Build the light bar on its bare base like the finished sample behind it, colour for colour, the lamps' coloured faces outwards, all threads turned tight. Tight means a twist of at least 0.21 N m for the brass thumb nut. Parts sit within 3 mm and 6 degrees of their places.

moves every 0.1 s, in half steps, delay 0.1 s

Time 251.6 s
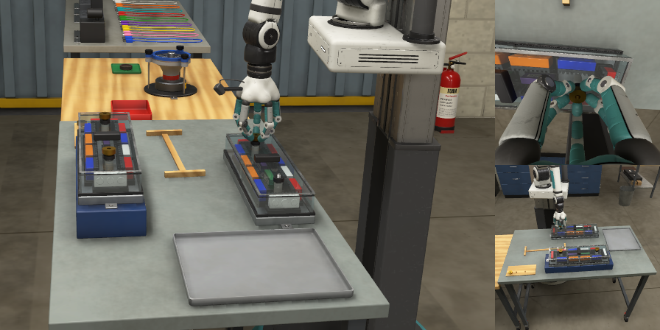C520 R513660738500600500551500586026t500480645i520493646m512517646r487517646l480494646e534498754

R503498503500396500500t500498500i502499500l498499500
R501498502500394500500t500499500m501501500
R501498502500394500500i501500500m501501500
R501498502498394501500t500499501i502500501m501501501r500501501l499499501
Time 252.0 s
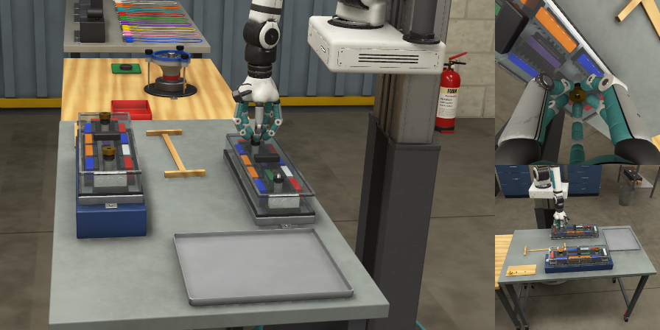C520 R513660738500600500485500599029t500478645i521492646m513518646r486519645l478493645e534498754

R503498503498394501500t500498501
R502500504500394500500t500498501m501501501r499501501l499499501
R501500502500392500500i501500500
R501498502500392500500
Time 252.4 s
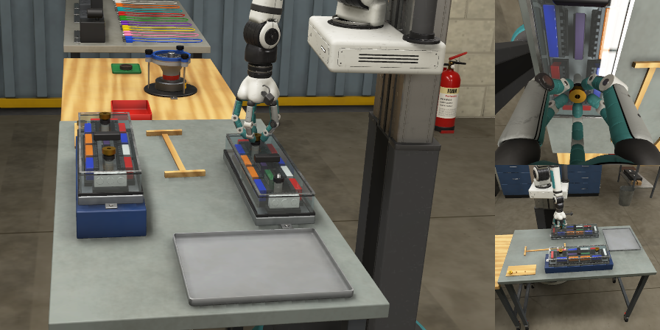C520 R513660738500600500419500558032t500476646i523492647m514520647r486520646l477492647e534498754

R501498502500394500500
R503498503500394500500
R503498503500394500500
R501498502500394500500
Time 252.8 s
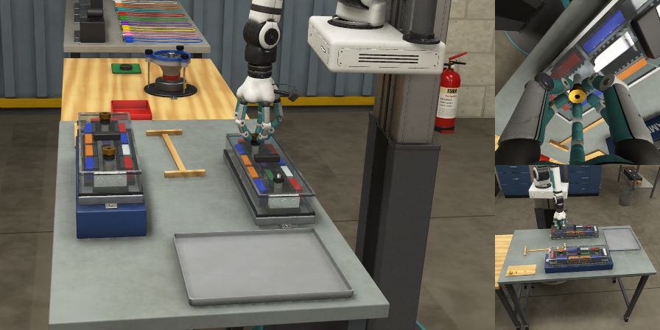C520 R513660738500600500402500483033t500476646i524492647m514520647r485520646l477492647e534498754

R501498502500392500500
R501498502500392500500
R501498502500394500500
R501498502500394500500
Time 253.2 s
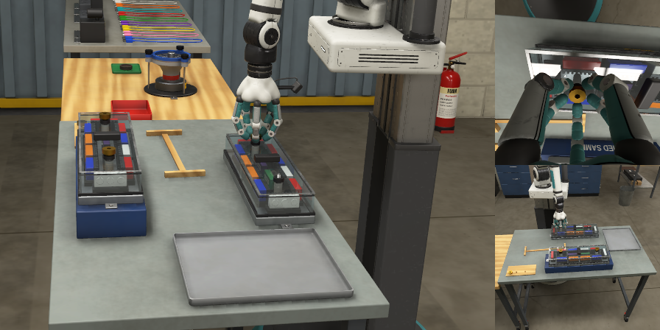C520 R513660738500600500444500417033t500476646i524492647m514520647r485520646l477492647e534498754

R501500502500394500500
R503500501498394501500
R503498501498394501500
R502498504501392502500
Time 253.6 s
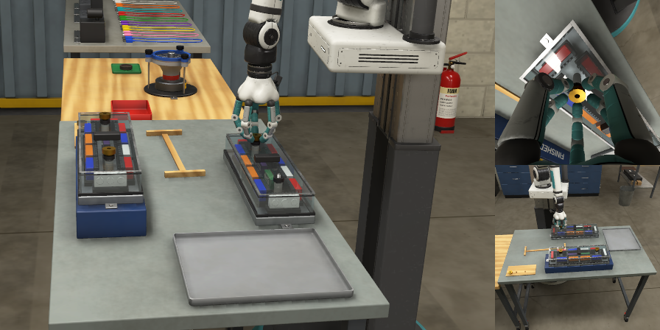C520 R513660738500600500520500402033t500476646i524492647m514520647r485520646l477492647e534498754

R502498504501392502500
R501498502500394500500
R501498502500394500500
R502498504500394500500
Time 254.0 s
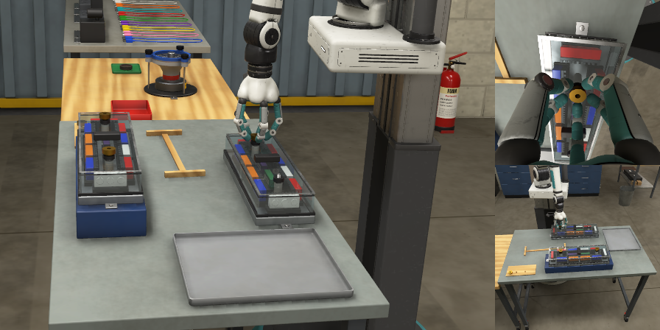C520 R513660738500600500584500446033t500476646i524492647m514520647r485520646l477492647e534498754

R503498503500394500500
R503498501500394500500
R501498502500400500500
R501500502500438500500
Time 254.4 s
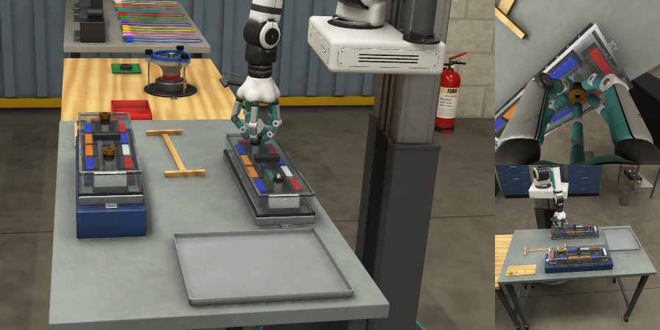C520 R513659738500600500595500530033t500476646i524492647m514520647r485520646l477492647e534498754

R501500502500478500500
hold
hold
hold
hold
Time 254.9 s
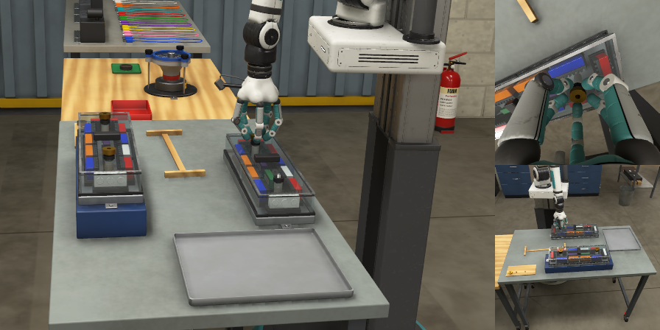C520 R513660738500600500592500539033t500476646i524492647m514520647r485520646l477492647e534498754

R503498503
hold
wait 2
R501498502498502501500t500503500i497501500m498497500r502498500l503501500
R501498502498504501500t500504500i495502500m497496500r503496500l505502500
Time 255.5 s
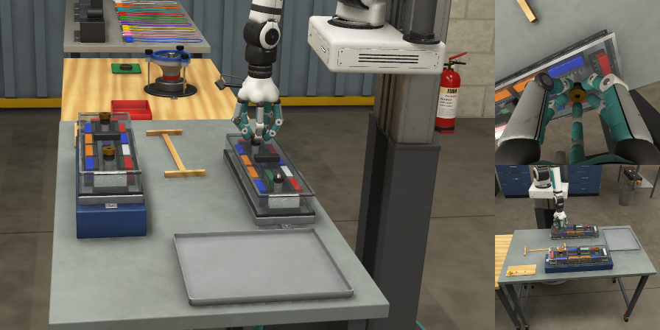C520 R514660738500600500592500539033t500476646i524492647m514520647r485520646l477492647e534498754

R502500504500504500500t500504500m497495500l505502500
R502500504500512500500t500504501i495502500m497496500r503496500l505502500
R501498502500548500500t500502499i496501498m497496498r502497498l504501498
R501498502500584500500t500507496i490503494m493491494r506492494l510503494
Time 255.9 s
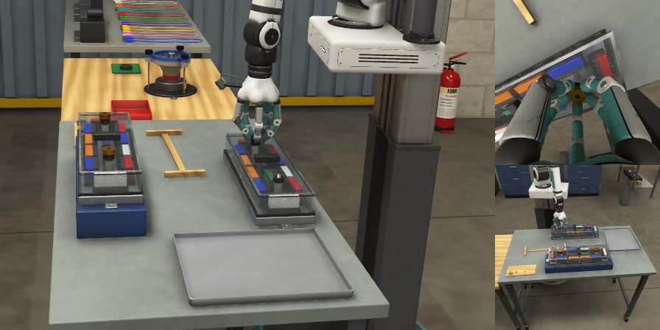C520 R513660738500600500594500534025t500479647i519494647m512516647r488517647l481494647e534498754

R501500502500600500500t500511493i485506490m490487490r509487490l516504490
R501498502500604500500i485506491m490487490r509486491l516504490
R501496502500606500500m490487490l516504490
R501496502500606500500t500510494
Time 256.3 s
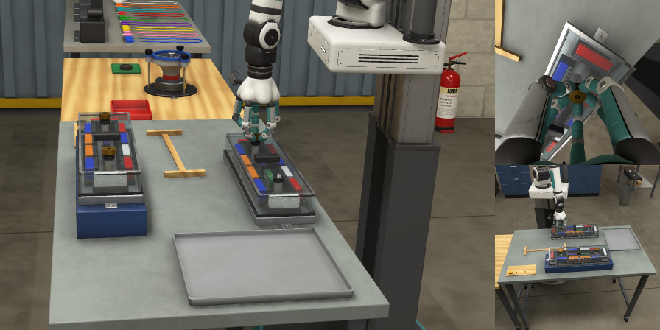C520 R513660738500600500594500467022t500481646i517494646m511514646r489516645l482495646e534499754

R501496502500606500500
R501496502500606500500i486507491l516503491
R502496504500606500500
R502496504500606500500
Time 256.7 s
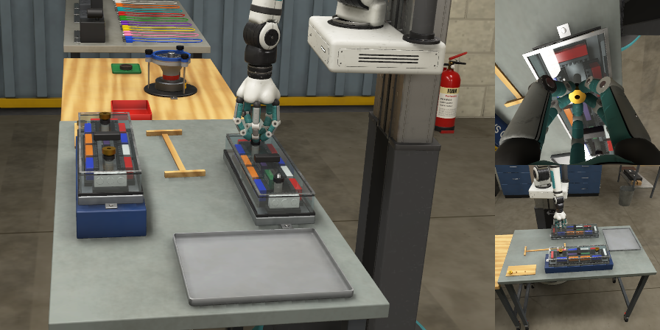C520 R513660738500600500542500409022t500481645i517494646m511514646r489516645l482495646e533499754

R502496504500606500500
R502496504500604500500r507485491
R502496504500604500500
R502496504500606500500
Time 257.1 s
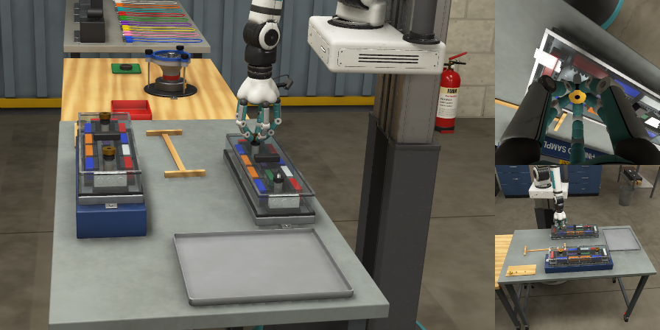C520 R513660738500600500466500406022t500481645i517494645m511515646r489516645l482495646e533499754

R502496504500606500500
R503496503500606500500
R503496503500606500500
R502496504500606500500
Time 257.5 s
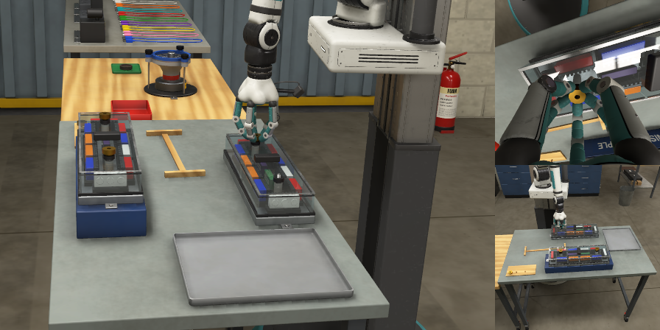C520 R513660738500600500409500458022t500481645i517494645m511515646r489515645l482494646e533499754

R503496503500604500500
R503496503500604500500
R503496503500606500500
R503496503500606500500
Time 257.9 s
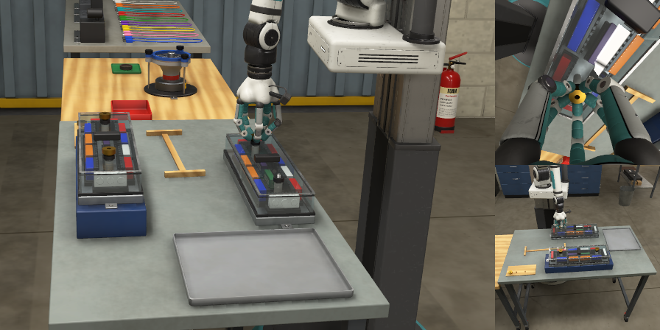C520 R513660738500600500410500543022t500481645i517494645m511515646r489515645l482494646e533499753

R503496503500606500500
R503496503500606500500i486508492l516503491
R503496503500606500500
R503496503498606501500
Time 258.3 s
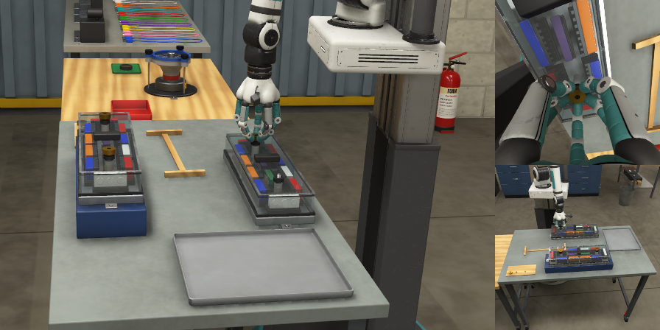C520 R513660738500600500458500591022t500481645i517494645m511515646r489515645l482494646e533499754

R503496503498606501500
R503496501500604500500
R503496501500604500500
R503496501500578500500
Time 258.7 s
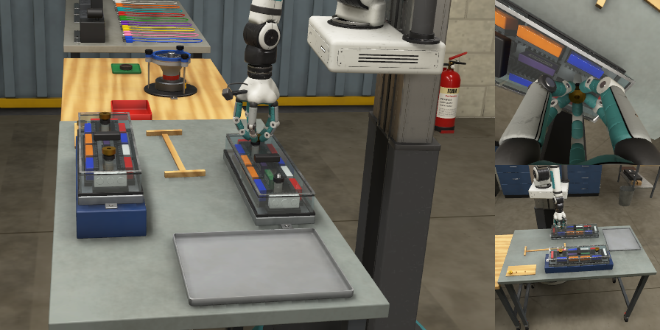C520 R513660738500600500535500594022t500481645i518494646m511515646r489515645l482494646e533499754

R503496501500536500500
hold
hold
R503496501500502500500t500508496i490505494m493491494r505490494l511502494
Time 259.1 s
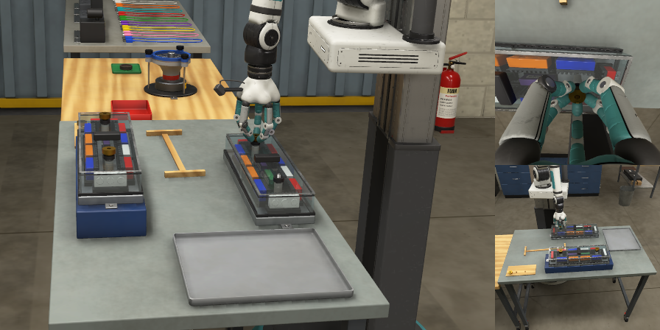C520 R513660738500600500565500576022t500481645i518494646m511515646r489515645l482494646e533499754

R501496502500504500500t500502499i497502499m498497499r502497499l503501499
R501496502500504500500t500499500i501500500m500501500r500501500l499500500
R503496501500496500500
R503498501500458500500t500499499m500500499r499500499
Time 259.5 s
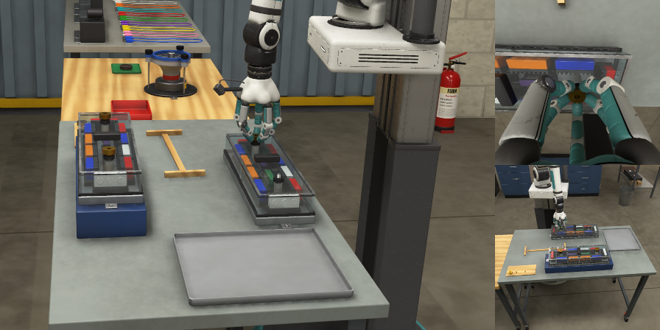C520 R513660738500600500567500574024t500479646i519494646m511516646r488517646l481494646e533499754

R501498502498416501500i501500499m500500499r499500499l500499499
R502498504498396501500t500498500i501499500m501501500r499501500l498499500
R502498504500394500500t500499500m502500499
R501498502500394500500i501499500
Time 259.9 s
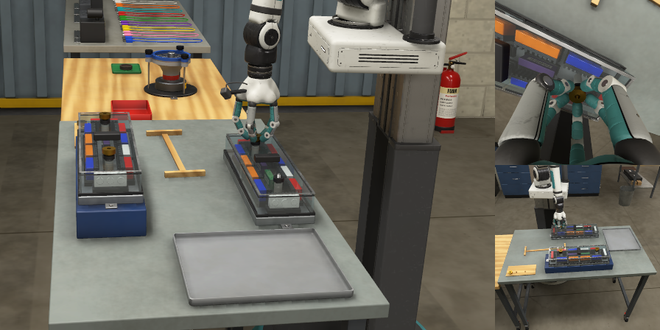C520 R513660738500600500522500597027t500478645i520494646m512517646r487517645l480493646e533498754

R503500501500392500500
R501500502500392500500t500499501i502500500m501502501r499501501l498500500
R501498502500392500500
R501498502500392500500r499501501
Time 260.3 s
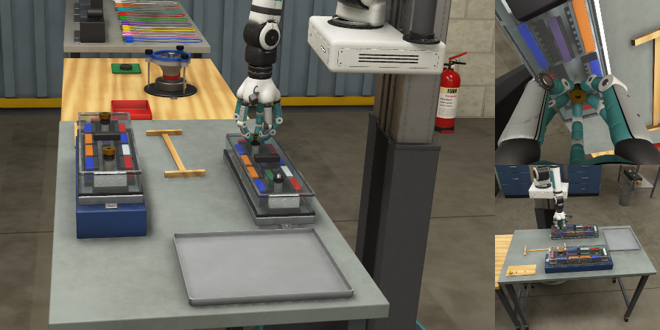C520 R513660738500600500446500584029t500477645i521493646m513518646r487518646l479493646e533499753

R503498503500392500500t500499500m501501500r499501500
R503498503500394500500t500499500i501499500m501501500r499502500
R501498502500394500500
R501498502500392500500l499500500
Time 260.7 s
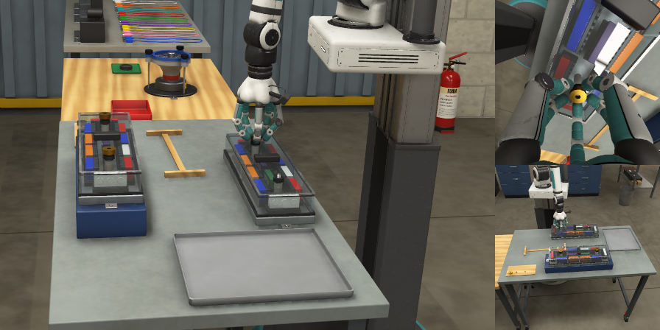C520 R514660738500600500402500519032t500476646i523493646m514519646r486519646l477493646e534499754

R501498502500392500500
R501498502500392500500
R501498502500392500500
R501498502500394500500
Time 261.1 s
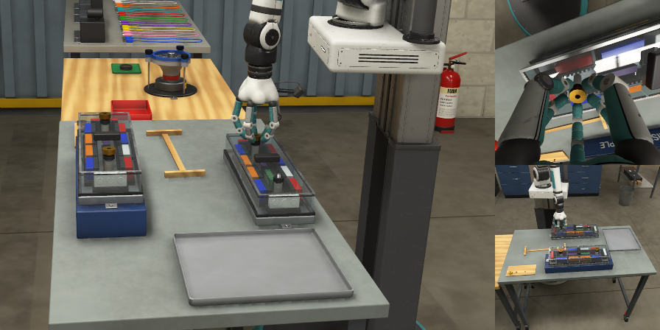C520 R513660738500600500418500443033t500476646i523492646m515520646r485520646l477493646e534499754

R503500503500394500500
R503500503500392500500
R501498502500392500500
R501498502500392500500
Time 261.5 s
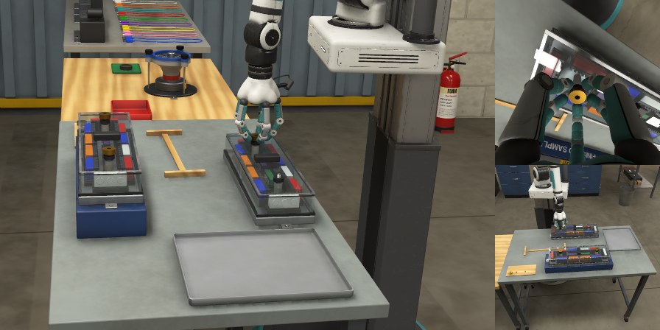C520 R514660738500600500484500401033t500476646i523492646m515520646r485520646l476493646e533499753

R501498502500392500500
R501498502500394500500
R501498502500394500500
R503498503500392500500
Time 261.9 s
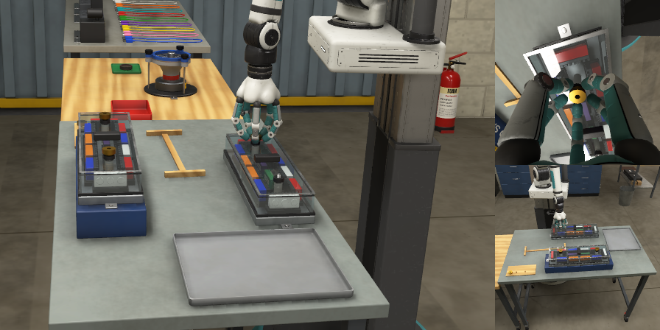C520 R513660738500600500560500420033t500476646i523492646m515520646r485520646l476493646e533499754

R503498503500392500500
R501498502500394500500
R501500502500424500500
R501500502498468501500
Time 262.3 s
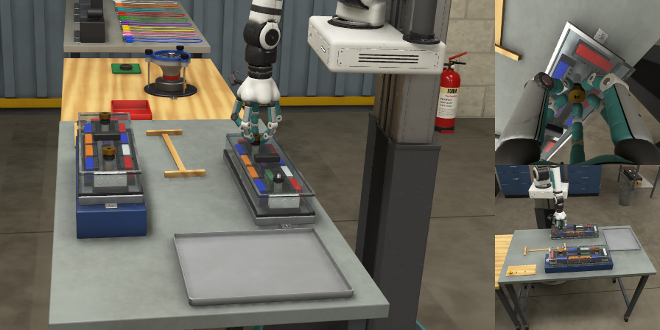C520 R513660738500600500599500487033t500476646i523492646m515520646r485520646l476493646e534499754

hold
R502498504500500500500
hold
hold
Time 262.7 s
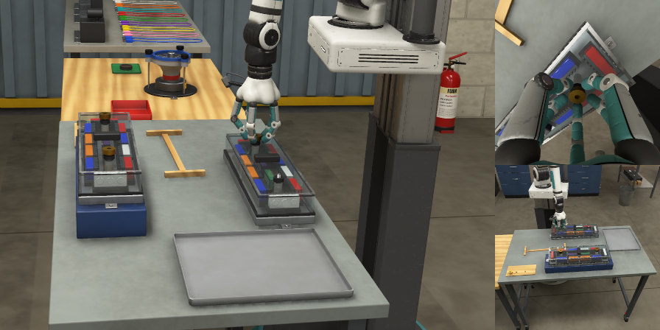C520 R513660738500600500600500502033t500476646i523492646m515520646r485520646l476493646e533499754

R503498501500504500500
R503498501500506500500t500503500i497501500m498497500r502497500l503501500
R501498502500506500500t500506500i494502500m496494500r504494500l506502500
R501498502t500509500i491503500m497497500r506492500l509503500
